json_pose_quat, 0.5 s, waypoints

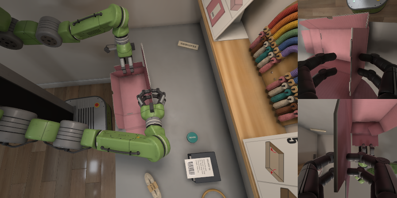R 623 -111 196, 6 94 -32, -100 4 -6, 0, tips 19 -10 128, 18 6 124, -18 6 126, -18 -10 127. L 533 62 128, 1 -37 -93, -2 93 -37, 44, tips 19 30 130, 18 -30 130, -18 -30 130, -18 31 130. Base. Camera 595 -369 799, 3 35 -94, 99 -14 -2
{"right": {"position": [0.623, -0.111, 0.196], "rotation": [0.436, -0.575, 0.576, 0.385], "gripper": 0.000, "thumb": [0.019, -0.010, 0.128], "index": [0.018, 0.006, 0.124], "middle": [-0.018, 0.006, 0.126], "ring": [-0.018, -0.010, 0.127]}, "left": {"position": [0.533, 0.062, 0.128], "rotation": [0.001, -0.010, 0.982, -0.189], "gripper": 0.044, "thumb": [0.019, 0.030, 0.130], "index": [0.018, -0.030, 0.130], "middle": [-0.018, -0.030, 0.130], "ring": [-0.018, 0.031, 0.130]}, "base": [0.000, 0.000, 0.000]}

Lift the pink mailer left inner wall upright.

{"right": {"position": [0.622, -0.111, 0.191], "rotation": [0.433, -0.575, 0.578, 0.386], "thumb": [0.018, -0.003, 0.123], "index": [0.018, -0.006, 0.116], "middle": [-0.018, -0.003, 0.122], "ring": [-0.018, 0.006, 0.116]}, "left": {"position": [0.534, 0.017, 0.093], "rotation": [0.001, -0.009, 0.982, -0.188], "thumb": [0.019, 0.030, 0.131], "ring": [-0.018, 0.029, 0.130]}}
